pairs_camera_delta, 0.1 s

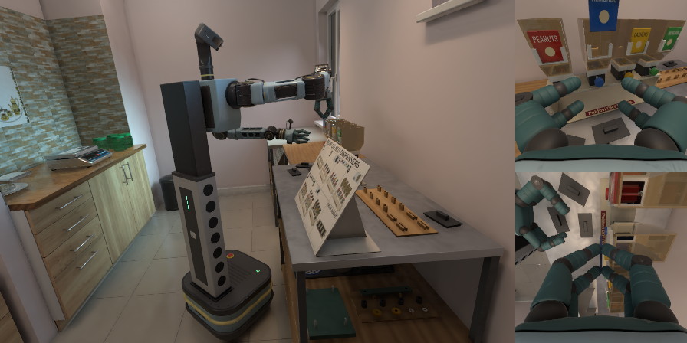R 349 -295 1421, 12 95 30, 99 -12 -2, 0, tips 19 -7 131, 19 7 131, -19 7 130, -19 -7 130. L 284 -186 1485, 95 15 -27, -30 31 -90, 48, tips 19 32 115, 19 -32 115, -19 -32 115, -19 32 115. Base. Camera 494, -9 -95 -30

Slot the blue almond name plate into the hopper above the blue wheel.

R: position x=+16 y=+14 z=+4 rotation rx=+0.1 ry=+0.1 rz=-0.4 grip=+1 thumb thumb_x=+0 thumb_y=+8 thumb_z=-3 index index_x=+0 index_y=-15 index_z=-7 middle middle_x=+0 middle_y=-13 middle_z=-6 ring ring_x=+0 ring_y=+13 ring_z=-6 | L: position x=+0 y=+0 z=+0 grip=-1 thumb thumb_x=+0 thumb_y=+1 thumb_z=+1 index index_x=+0 index_y=+0 index_z=-1 middle middle_x=+0 middle_y=+0 middle_z=+0 ring ring_x=+0 ring_y=+0 ring_z=+0 | base forward=+0 left=+0 turn_left=+0.0
